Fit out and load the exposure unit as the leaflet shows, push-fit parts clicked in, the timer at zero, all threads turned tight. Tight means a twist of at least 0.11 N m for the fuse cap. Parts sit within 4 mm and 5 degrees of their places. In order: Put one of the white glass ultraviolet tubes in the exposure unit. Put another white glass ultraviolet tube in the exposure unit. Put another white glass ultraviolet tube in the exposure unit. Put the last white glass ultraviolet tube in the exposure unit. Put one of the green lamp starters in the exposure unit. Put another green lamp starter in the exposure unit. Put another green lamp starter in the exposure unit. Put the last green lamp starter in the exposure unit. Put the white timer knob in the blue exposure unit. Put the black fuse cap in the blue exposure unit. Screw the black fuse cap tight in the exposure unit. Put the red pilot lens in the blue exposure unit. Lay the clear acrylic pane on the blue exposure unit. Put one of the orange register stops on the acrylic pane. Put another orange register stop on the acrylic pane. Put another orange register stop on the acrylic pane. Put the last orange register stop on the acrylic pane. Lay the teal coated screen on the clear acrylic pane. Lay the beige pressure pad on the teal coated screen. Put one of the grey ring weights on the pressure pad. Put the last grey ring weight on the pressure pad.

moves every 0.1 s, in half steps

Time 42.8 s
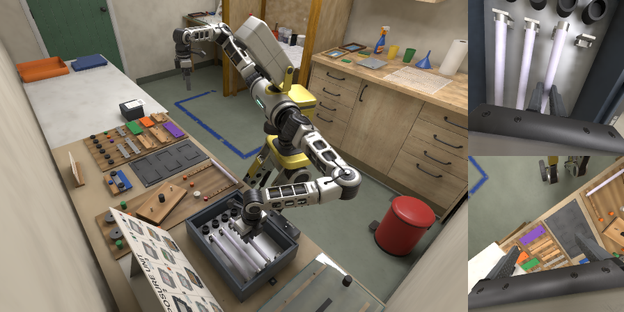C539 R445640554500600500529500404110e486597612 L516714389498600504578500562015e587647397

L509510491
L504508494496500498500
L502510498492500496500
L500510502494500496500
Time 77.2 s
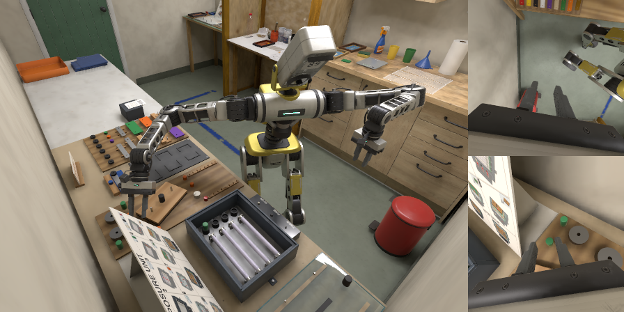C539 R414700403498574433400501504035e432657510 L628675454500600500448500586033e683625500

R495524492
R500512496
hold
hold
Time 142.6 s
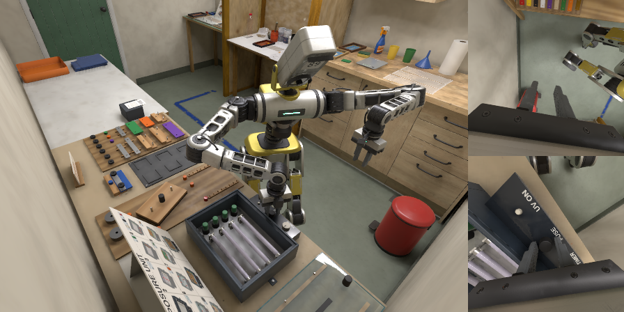C539 R540711417501600500594500534034e471644436 L628675454500600500448500585033e683625500

R500500500500462502500
R500500500500490500500
hold
R500500500500500500466
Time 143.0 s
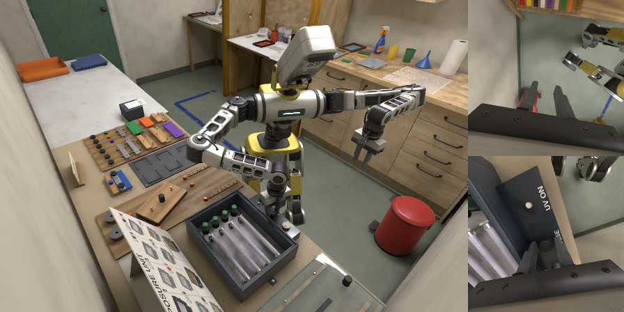C539 R540711417500600500587500550034e471644436 L628675454500600500448500586033e683625500

hold
hold
hold
R500500500500524500500
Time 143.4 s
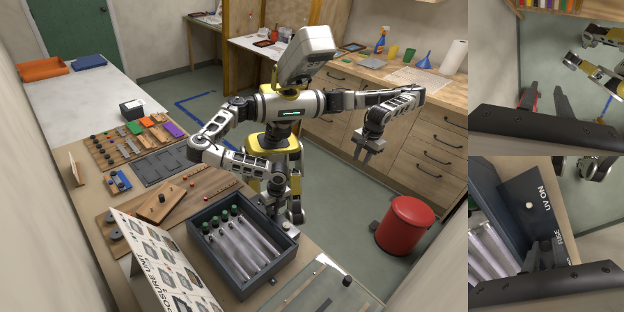C539 R539711417500600500587500550023e471644436 L628675454500600500448500586033e683625500

R500500500500566500500e498494500
R500500500500596500500
R500500500500604500500
R500500500500604500500
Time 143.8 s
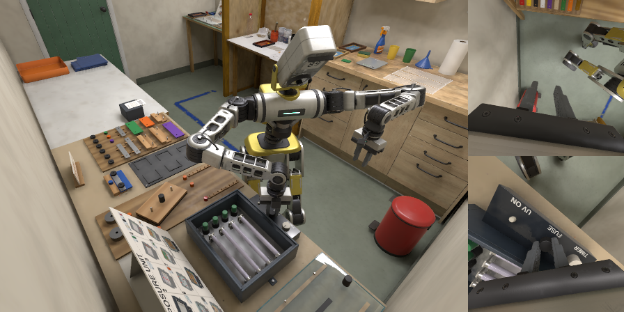C539 R539711417500600500599500489023e471644436 L628675454500600500448500586033e683625500

R500500500500604500500
R500500500500604500500
R502500500500604500500e498496500
R502500500500606500500
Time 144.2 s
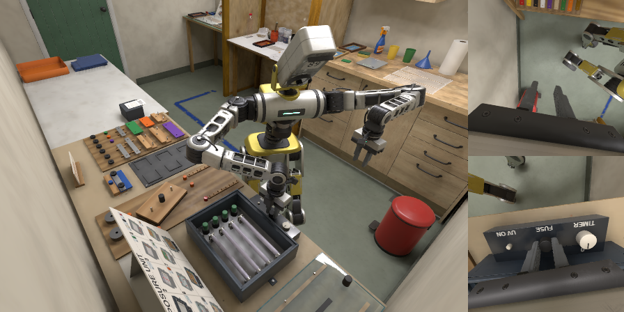C539 R539711417500600500570500428023e471645436 L628675454500600500448500586033e683625500

R502500500500606500500
R502500500500604500500
R502500500500604500500
R502500500500604500500
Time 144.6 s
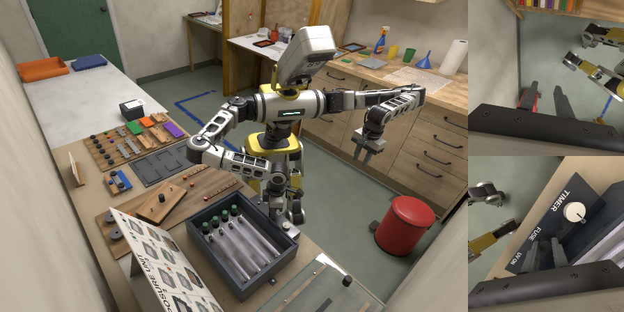C539 R539711417500600500498500400023e471646436 L628675454500600500448500585033e683625500

R502500500500604500500e498496500
R502500500500604500500
R502500500500604500500
R502500500500604500500
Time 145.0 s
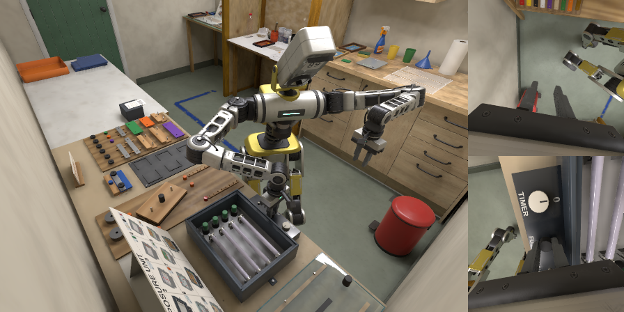C539 R539711417500600500421500439023e471646436 L628675454500600500448500585033e683626500

R502498500500606500500
R502498500500606500500
R500498500500604500500
R500498500500604500500
